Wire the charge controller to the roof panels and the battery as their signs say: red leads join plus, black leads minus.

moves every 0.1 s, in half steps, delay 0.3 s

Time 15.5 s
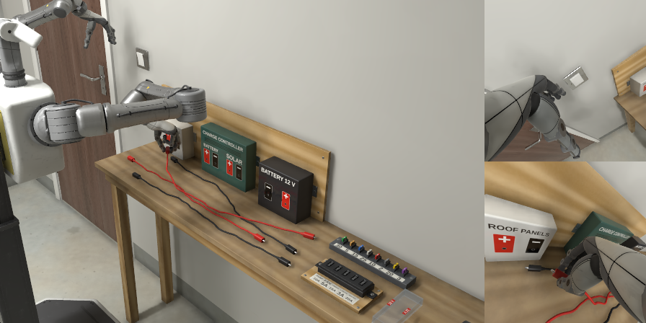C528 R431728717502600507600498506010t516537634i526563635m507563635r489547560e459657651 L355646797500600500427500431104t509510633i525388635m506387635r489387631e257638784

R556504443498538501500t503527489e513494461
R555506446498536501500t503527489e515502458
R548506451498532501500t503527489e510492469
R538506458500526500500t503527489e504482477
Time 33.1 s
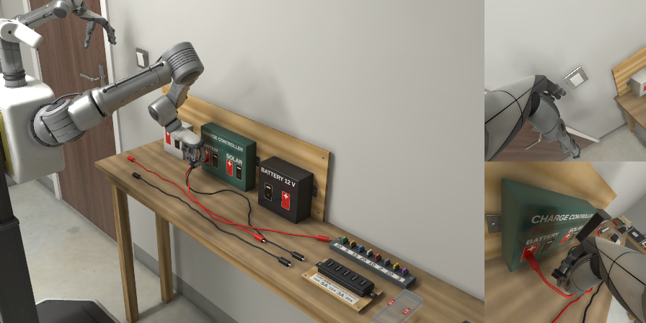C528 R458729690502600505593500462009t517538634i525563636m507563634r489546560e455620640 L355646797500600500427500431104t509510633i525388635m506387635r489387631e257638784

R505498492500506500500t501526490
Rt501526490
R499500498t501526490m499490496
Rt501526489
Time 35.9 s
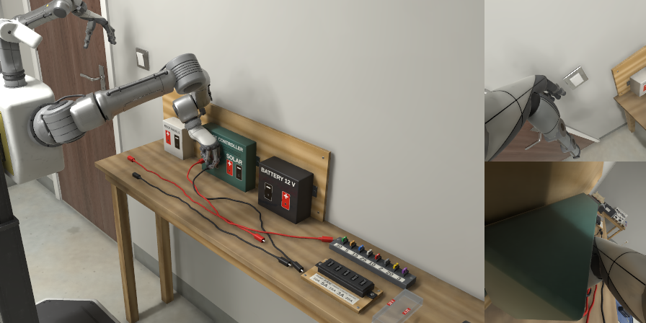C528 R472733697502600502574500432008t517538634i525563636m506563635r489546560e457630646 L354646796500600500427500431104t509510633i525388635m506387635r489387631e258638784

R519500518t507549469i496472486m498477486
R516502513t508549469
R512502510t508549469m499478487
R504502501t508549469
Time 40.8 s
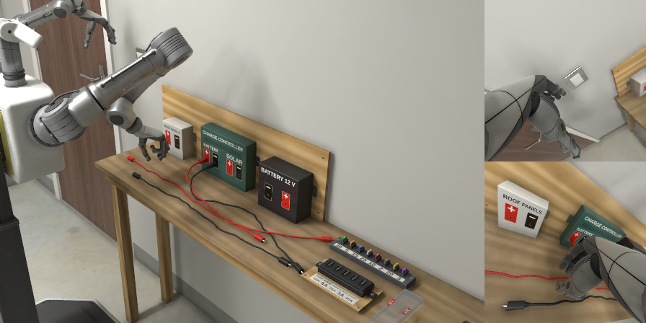C528 R418725694500600506592497538026t515529634i526571635m506572635r489543571e446612654 L355646797500600500427500431104t509510633i525388635m506387635r489387631e258638784

R455528499500468500500
R474544505500478500500
R492550507500488500500
R502540506502494499500
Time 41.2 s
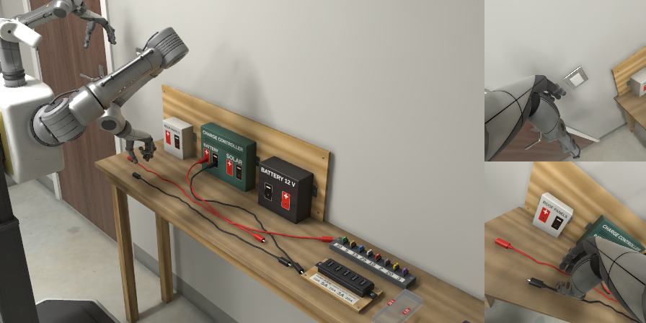C528 R406727694500600506579497561026t515529634i526571635m506572635r489543571e442614661 L354646797500600500427500431104t509510633i525388635m506387635r489387631e258638784

R505524502e502522510
R502510499
R499502496
hold
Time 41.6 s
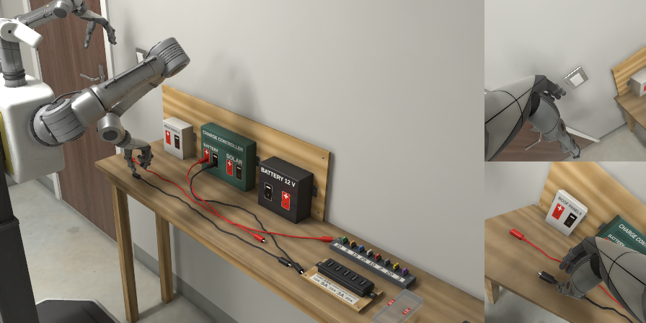C528 R404737696499600506573496568026t515529634i526571635m506572635r489543571e442623668 L355646797500600500427500431104t509510633i525388635m506387635r489387631e258638784

hold
R495510504
R489522510499502503500
R485528512
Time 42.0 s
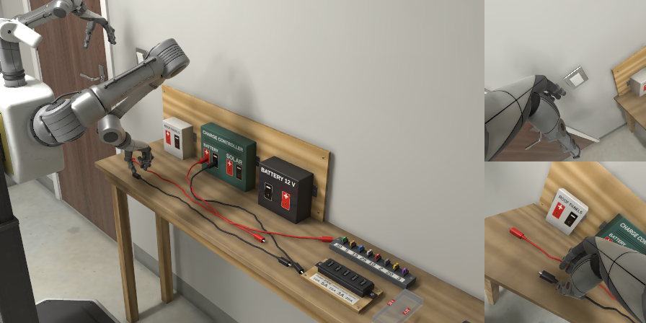C528 R404737696500600506573496568026t515529634i526571635m506572635r489543571e442624669 L354646797500600500427500431104t509510633i525388635m506387635r489387631e258638784

R486530509
R489526506
R492520503t500502500i500499500m501499500
R496510501t501505500i500496500m501495500
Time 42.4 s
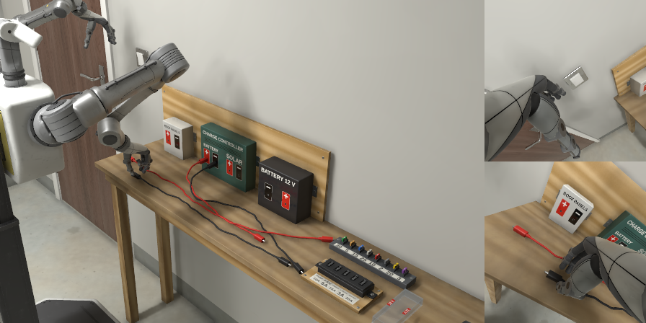C528 R402742698498600506574497567026t515529634i526571635m506572635r489543571e441629672 L355646797500600500427500431104t509510633i525388635m506387635r489387631e258638784

R499504498
Rt501504500i500496500m500495500
Rt501504500i500496500m500495500
Rt501504500i500496500m500495500
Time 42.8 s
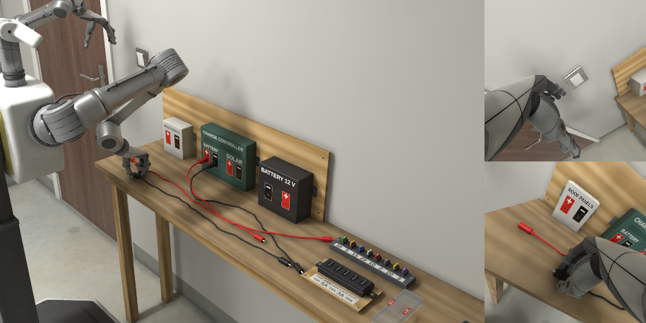C528 R401746700498600506574497567020t516533634i526569635m507569635r489543571e440634675 L355646797500600500427500431104t509510633i525388635m506387635r489387631e258638784

Rt500499500i500496500m499500500
Rt500502499i499500500m499498499
Rt501513496i499496498m499493497r500501498
Rt503524492i498491497m500489495r500500497
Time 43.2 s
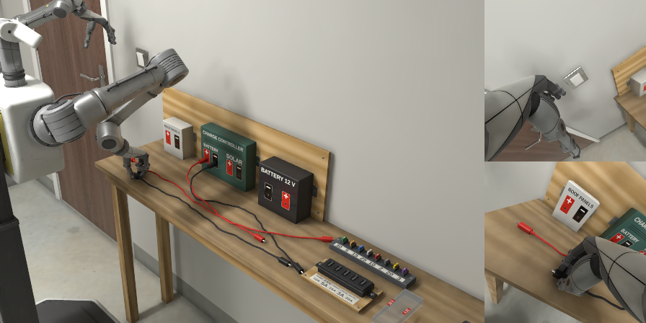C528 R401746699498600506574497567013t516535635i526565635m507565636r489543571e440634675 L355646797500600500427500431104t509510633i525388635m506387635r489387631e258638784

Rt503529488i498487495m499486493r500500497
Rt503527489r500500497
Rt502526489r500500497
R499496498t502526490i498486495r500500497
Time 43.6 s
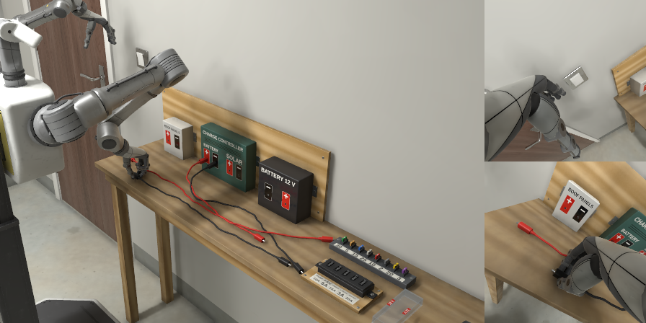C528 R401746699498600506574497567011t516537634i525564635m507564635r489543569e440634675 L355646797500600500427500431104t509510633i525388635m506387635r489387631e258638784

R501482497t502526490r500501497
R502466499500502500500t502526489r500501497
R506454504500510500500t502526489r500501497
R511448513500520500500t502526489r500501497
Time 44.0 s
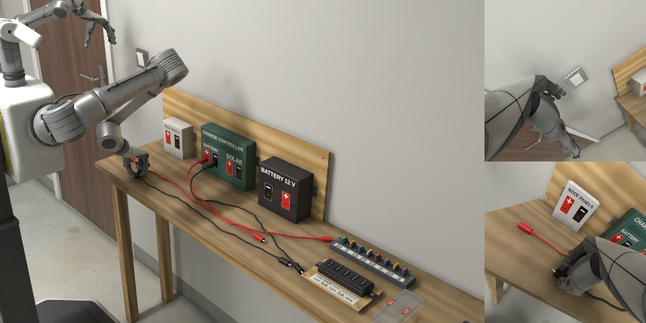C528 R401746700498600506574497567010t516538634i525564635m506564635r489544565e440634675 L355646797500600500427500431104t509510633i525388635m506387635r489387631e258638784

R516454522500530500500t502526490e492460490
R520466527501534502500t501526490r500501499
R523472528501536502500t501526490r500501499
R525474527500538500500t501526489
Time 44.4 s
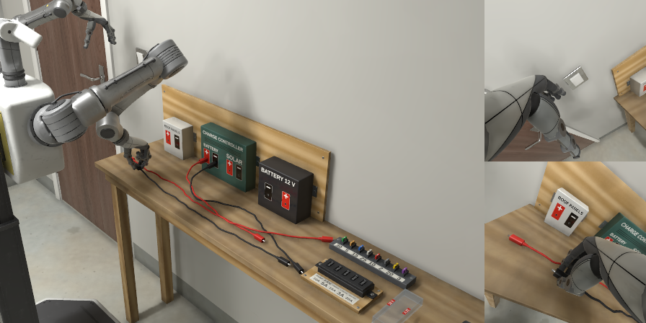C528 R403736702499600506581497559010t516538634i525564635m506564635r489545561e440626672 L354646796500600500427500431104t509510633i525388635m506387635r489387631e258638784

R523478528500538500500t501526489
R521482529501538502500t501526489
R523484528501538502500t501526489
R523488528500538500500t500526490
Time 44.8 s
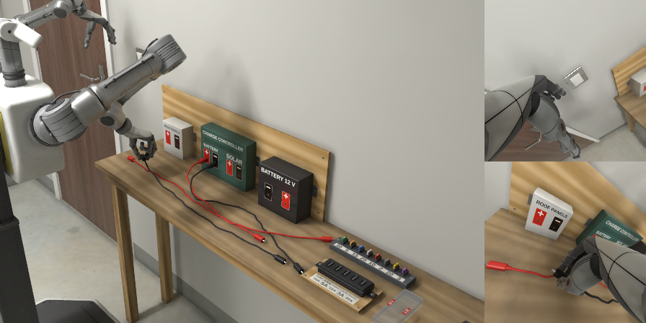C528 R408730708500600506594498535010t516538634i525564635m506564635r489546560e439621670 L355646797500600500427500431104t509510633i525388635m506387635r489387631e258638784

R523492528500536500500t500526490
R523496528500536500500t500526490
R522500526501538502500t500526489
R522504526501538502500t500526489m500487494
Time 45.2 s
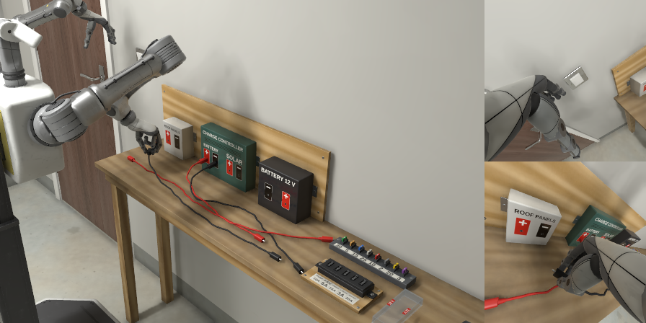C528 R413727715501600506600499507010t516538634i525564635m506564635r489546560e438622671 L355646797500600500427500431104t509510633i525388635m506387635r489387631e258638784

R523506528500536500500t500526489
R520506527500534500500t500526489
R518504521502530499500t499526490
R516504515502526499500t499526490
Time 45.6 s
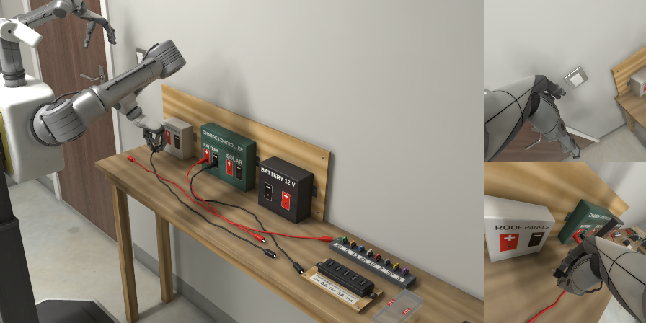C528 R418728721501600505598500479010t516538634i525564635m506564635r489546560e438626674 L355646797500600500427500431104t509510633i525388635m506387635r489387631e258638784

R510502511503518501500t499526490
R506500506501510502500t499526489
R503498501500504500500t499526489
Rt499526489
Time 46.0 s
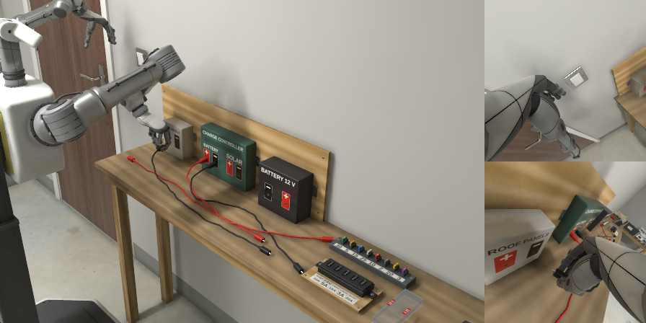C528 R422729726502600505591500458010t516538634i525564635m506564635r489546560e437631677 L355646797500600500427500431104t509510633i525388635m506387635r489387631e258638784

Rt499526489
Rt499526489
Rt498526489
Rt498526489
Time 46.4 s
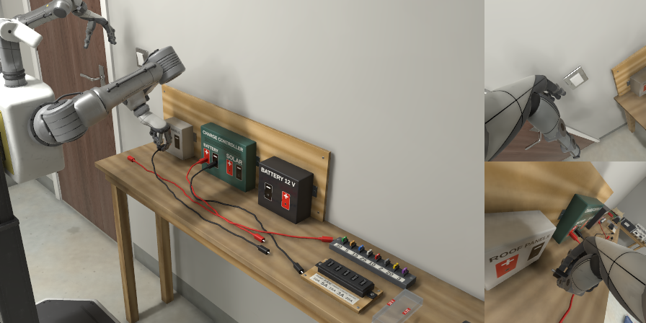C528 R422729727502600505590500456010t516538634i525564635m506564635r489546560e437632677 L354646797500600500427500431104t509510633i525388635m506387635r489387631e258638784

R501500497500502500500t498526489i498486494
R503500501500506500500t498526489
R505502507500512500500t498526489
R509506514500520500500t498526490m500487494
R513510519502526499500t498526490
R514510520502528499500t498526489
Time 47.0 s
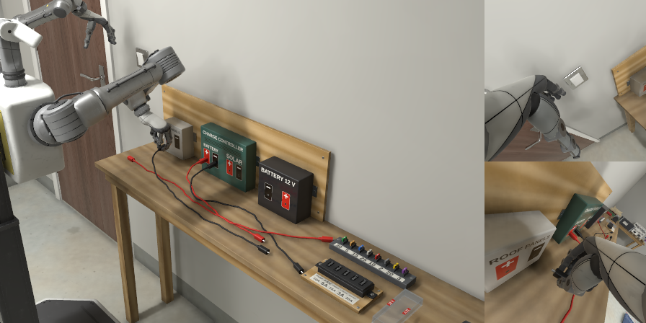C528 R423730728502600505588500453010t516538634i525564635m506564635r489546560e437633677 L355646797500600500427500431104t509510633i525388635m506387635r489387631e258638784

R514508520502526499500t498526489i498487495
R512506517502522499500t497526489
R511504513502516499500t497526489
R510502511502510499500t497526489
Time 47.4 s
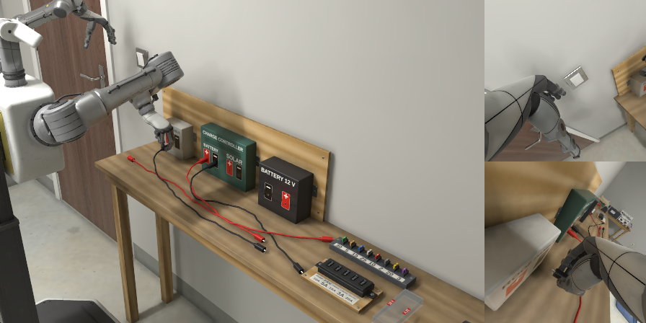C528 R425732732504600505578500437010t516537634i525564635m507564635r489546560e435637680 L355646797500600500427500431104t509510633i525388635m506387635r489387631e258638784

R512500510t497526489
R514498510t497526489
R514498510500500500500t497526489
R512498509t497526489
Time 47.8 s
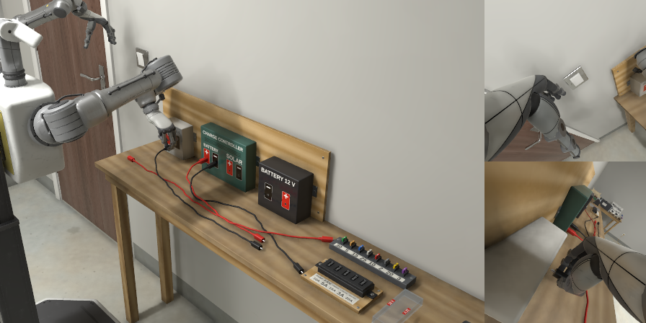C528 R428733736505600505571500429010t516537634i526563635m507564635r489546560e434641682 L355646797500600500427500431104t509510633i525388635m506387635r489387631e258638784

R508498505t497526489
R506498504t497526490
Rt497526490
Rt497526490
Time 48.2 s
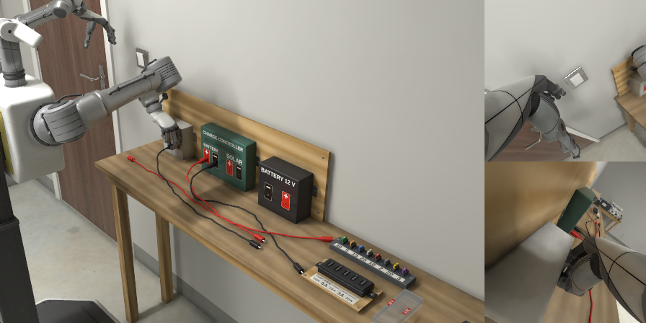C528 R431733738504600504570500429010t516538634i526564635m507564635r489546560e433642683 L355646797500600500427500431104t509510633i525388635m506387635r489387631e258638784

Rt497526490
R505496502t498531486i497484494m499485493
R509496507t502546473i495476488m498477487r500500501
R516496513t503548471i495474487m498476486
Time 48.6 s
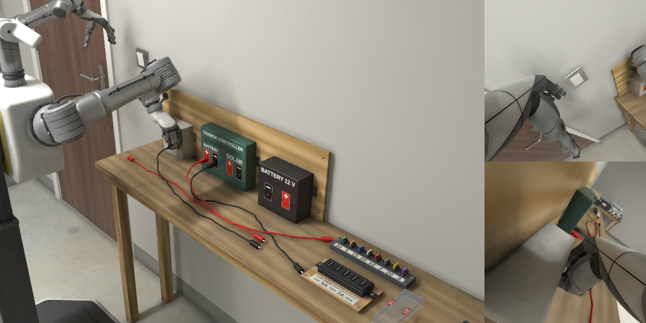C528 R431733738504600504570500429010t516537634i526564635m507564635r489546560e433643683 L354646796500600500427500431104t509510633i525388635m506387635r489387631e258638784

R519496517t503548471m497475486
R516498515t508549469i493476488m498474485
R516498513t508549469i495475488r500500499
R514498510t508549469
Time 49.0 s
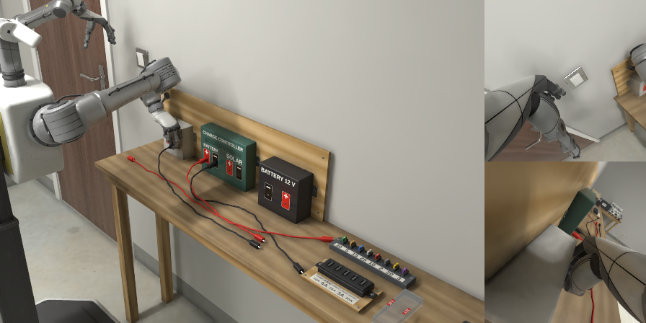C528 R432733739504600504570500429009t517538634i527563635m507563635r489546561e433643684 L354646796500600500427500431104t509510633i525388635m506387635r489387631e258638784

R505496502t507549469
R498496494t507549469
R495496493t507549470
R495496493t507549470
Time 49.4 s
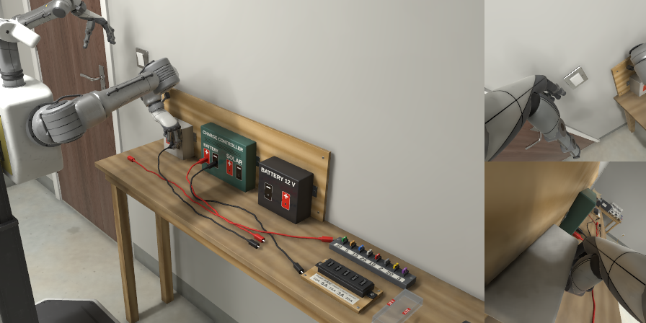C528 R432733740504600504571500429009t517538634i524564635m506563635r489546560e432644684 L354646796500600500427500431104t509510633i525388635m506387635r489387631e258638784

Rt507549470
Rt507549469i497474487
Rt507549469
Rt507549469
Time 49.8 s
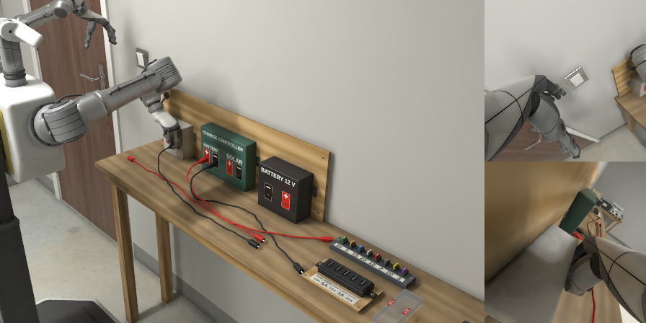C528 R432733740505600505571500429009t517539634i524564635m506563635r489546560e433643684 L355646797500600500427500431104t509510633i525388635m506387635r489387631e258638784

Rt505539480i497480491m499480489
Rt501514495i499493498m500493497
R499496496t500499500i500501500m499500500
Rm499500500
R499498496i500501500m499500500
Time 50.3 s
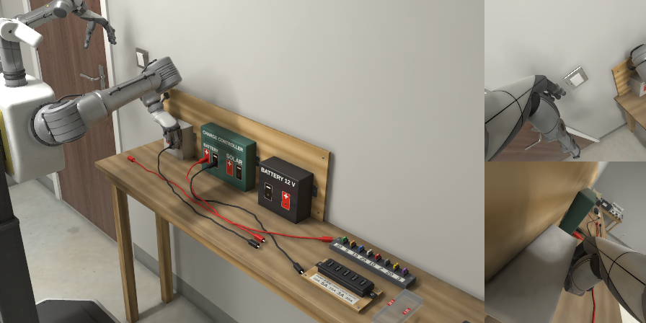C528 R432733740505600505571500429009t517538634i524564635m507563635r489546560e433643684 L355646797500600500427500431104t509510633i525388635m506387635r489387631e257638784

Rt500500499m500500499
Rt500498499i500502499m499502499
Rt499493500i500507500m500506499r500499503
R499494496i501507500m500507500r500499506
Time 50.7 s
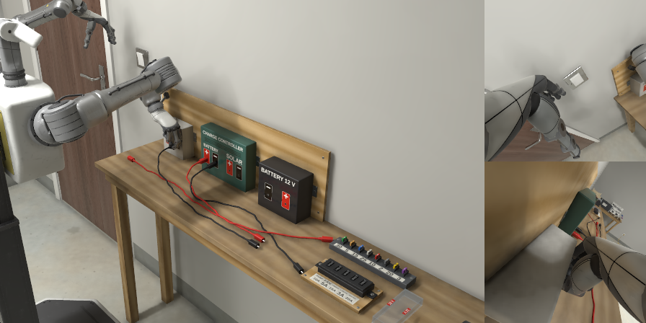C528 R432733739505600505570500429014t516536634i525566635m506566636r489546560e433643684 L354646797500600500427500431104t509510633i525388635m506387635r489387631e257638784

R495482493t499496501i501504501m501504501r500499507e494486502
R492470490500498500500i501500500m501500500r500499506
R482460485500490500500t500501500i500498500m500499500r500499505
R473460484500480500500t500501500
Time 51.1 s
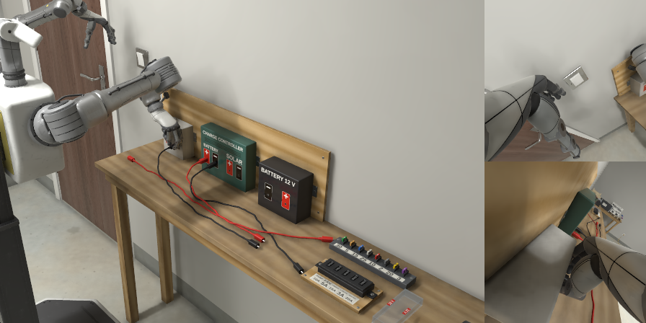C528 R431732739505600505571500429027t515530634i525573635m506572635r489545564e433643683 L355646797500600500427500431104t509510633i525388635m506387635r489387631e257638784

R467474486499472498500r500499502
R466488489499466498500
R467496491500464500500
R469496490498464501500
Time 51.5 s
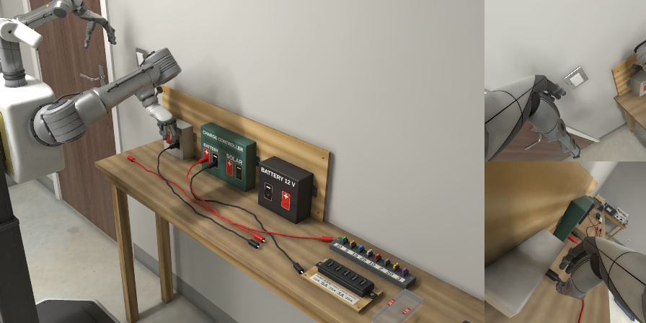C528 R427725737504600505578500437025t515530634i525571635m507571635r489544570e433635682 L355646797500600500427500431104t509510633i525388635m506387635r489387631e258638784

R468496488498464501500
R466496489500464500500
R466496489499464498500
R466498489499464498500
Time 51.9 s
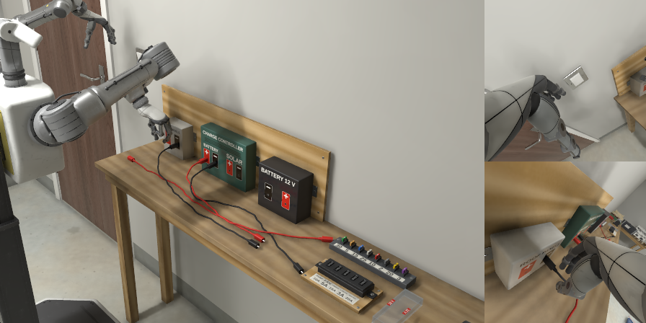C528 R420724735503600505592499460025t515530634i525571635m507571635r489543571e432630681 L355646797500600500427500431104t509510633i525388635m506387635r489387631e258638784

R467498491500464500500
R467498491500464500500
R466498489500464500500
R466500489500466500500
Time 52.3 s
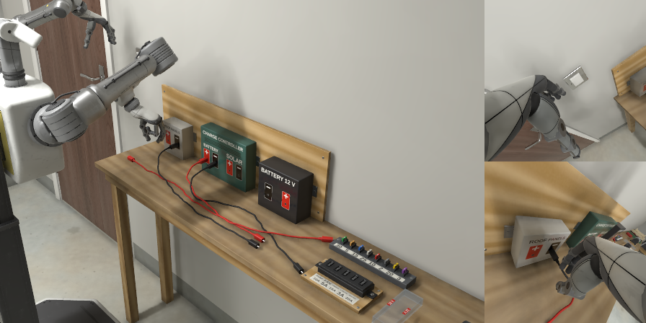C528 R413724734503600506599498486025t515530634i525571635m507571635r489543571e431626681 L354646797500600500427500431104t509510633i525388635m506387635r489387631e258638784

R466500489500466500500
R466500489500464500500
R466502489500464500500
R468502488499464498500
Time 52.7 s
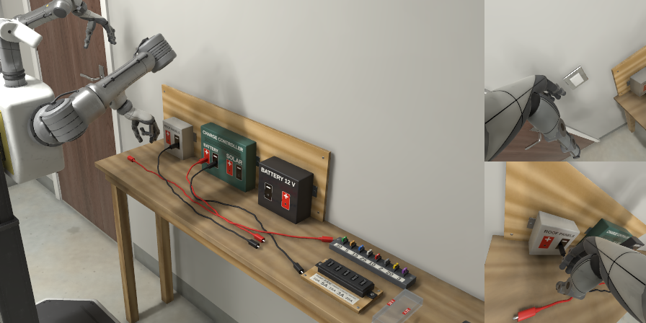C528 R405724732501600507599498513025t515530634i525571635m507571635r489543571e430623680 L355646797500600500427500431104t509510633i525388635m506387635r489387631e258638784

R469502490499464498500
R467506491500464500500
R469514492500464500500
R475526496500468500500
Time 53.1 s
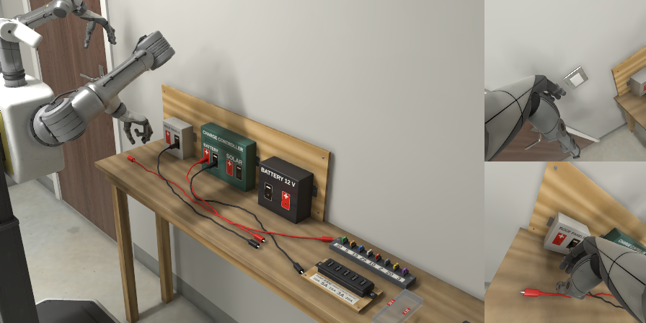C528 R398725731501600506592497539025t515530634i525571635m507571635r489543571e429621680 L355646797500600500427500431104t509510633i525388635m506387635r489387631e258638784

R488542502500478500500e498526513
R499550504500486500500e499534515
R504542505e504530511
R505526502
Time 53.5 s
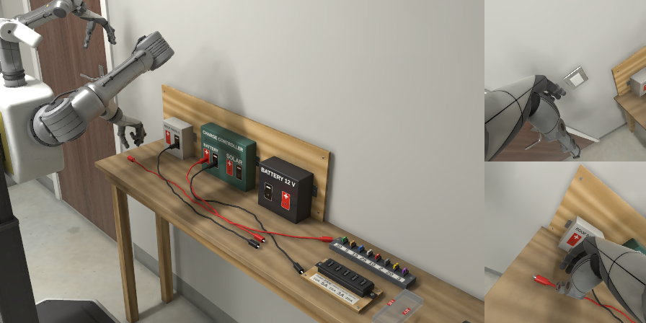C528 R392729730500600506580497561025t515530634i525571635m507571635r489543571e428621681 L354646796500600500427500431104t509510633i525388635m506387635r489387631e258638784

R502510499
R501502497
hold
hold
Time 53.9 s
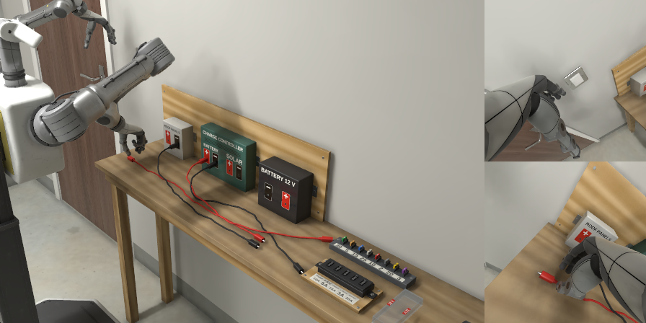C528 R393737732499600506577497564025t515530634i525571635m506571635r489543571e428627683 L355646797500600500427500431104t509510633i525388635m506387635r489387631e258638784

R499500498
R492508503
R488518509502498499500
R485526512
R487530511
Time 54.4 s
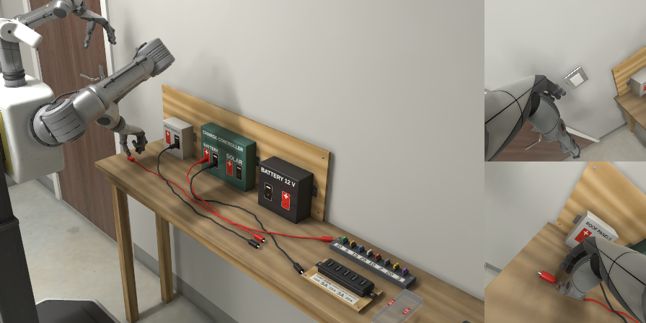C528 R393738732499600506577497564025t515530634i525571635m506571635r489543571e428628684 L355646797500600500427500431104t509510633i525388635m506387635r489387631e258638784

R490526508
R493520505t500501500i500499500m500498500
R496510499t501504500i500495500m500495500
R499504496t501504500m500495500
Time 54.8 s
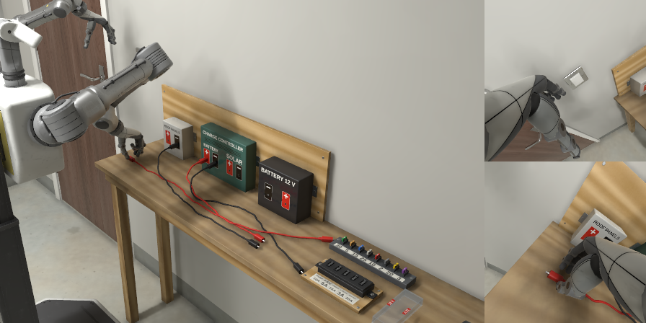C528 R390743734500600506576496564025t515530634i525571635m506571635r489543571e425633687 L354646797500600500427500431104t509510633i525388635m506387635r489387631e258638784

Rt501504500i500495500m500495500
Rt501504500i500495500m500495500
R499498498i500495500m500495500
Rt500499500i500497500m500500499
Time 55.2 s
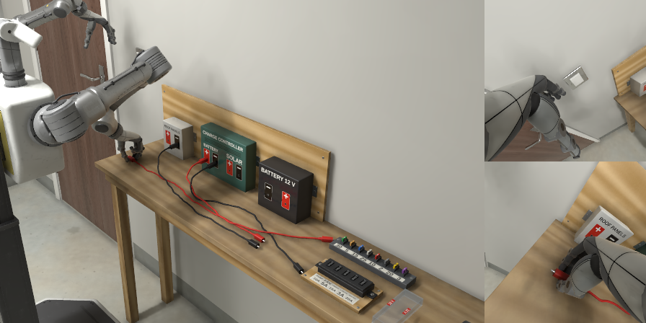C528 R389746735500600506576496564018t516533634i525567635m506567635r489543571e424636689 L355646797500600500427500431104t509510633i525388635m506387635r489387631e258638784

Rt501510497i499496498m500495497r500500499
Rt502522492i498492496m500491495r500500497
Rt503529488i498488495m499487494r500500497
Rt503527489r500500497
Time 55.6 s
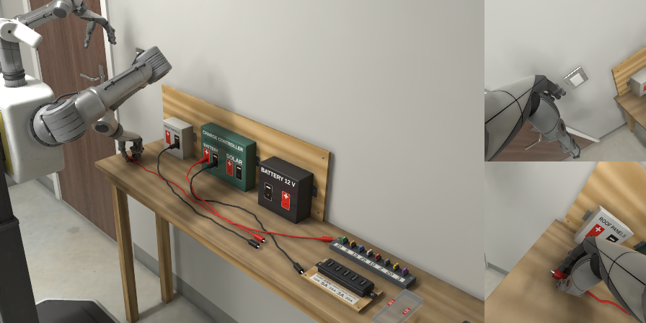C528 R389746735500600506576496564014t516534635i526563636m507564636r489543571e424636689 L355646797500600500427500431104t509510633i525388635m506387635r489387631e258638784

Rt502526490i498487495m499487494r500500497
Rt502525490r500500497
R501496497t502526490r500500497
R501482497t502526490r500501497
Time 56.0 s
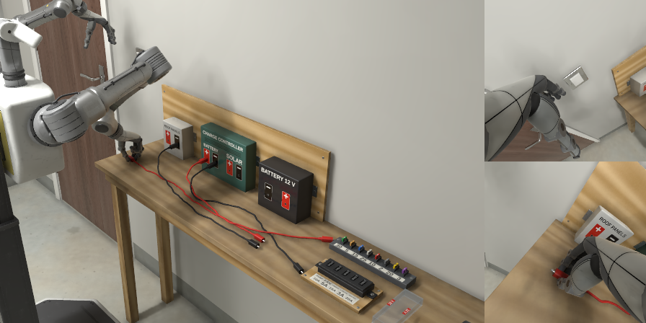C528 R389746735500600506576496564010t516537633i526563635m506564635r489543568e424636689 L354646797500600500427500431104t509510633i525388635m506387635r489387631e258638784

R501466497501502502500t502526490r500501497
R506452498501510502500t502526490
R512446498500520500500t502526490r500501498
R516454498500530500500t502525490
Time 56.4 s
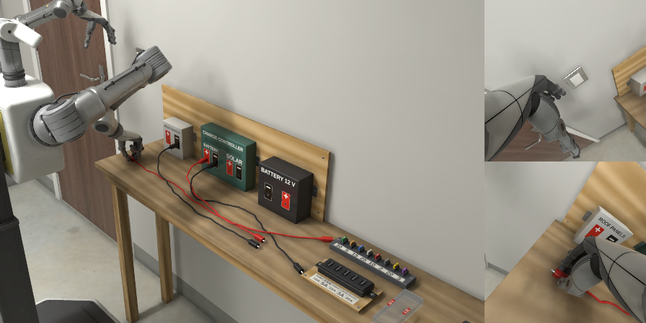C528 R390745735500600506576496564010t516537634i526563635m507564635r489544564e425635688 L355646797500600500427500431104t509510633i525388635m506387635r489387631e258638784

R522466501500536500500t502525490r500502499
R524472502499536503500t502525490
R525474499499538503500t502526490
R525476499500538500500t502526490
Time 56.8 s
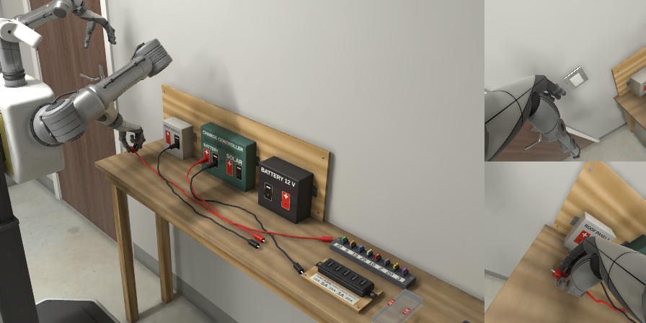C528 R392735735500600507585497553010t516537634i526563635m507564635r489545561e425628686 L354646796500600500427500431104t509510633i525388635m506387635r489387631e258638784

R523480500500536500500t502525490
R523484500500536500500t502525490
R523488500500538500500t502525490
R523492500501538502500t502526490
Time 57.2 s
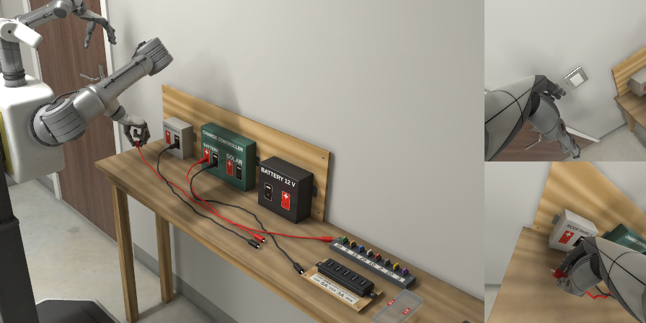C528 R397729736500600507596498527010t516537634i526563635m507564635r489547561e426627685 L355646797500600500427500431104t509510633i525388635m506387635r489387631e258638784

R523496500499538503500t502526490
R525500499498538501500t502525490
R523504500500536500500t502525490
R523506500500536500500t502525490
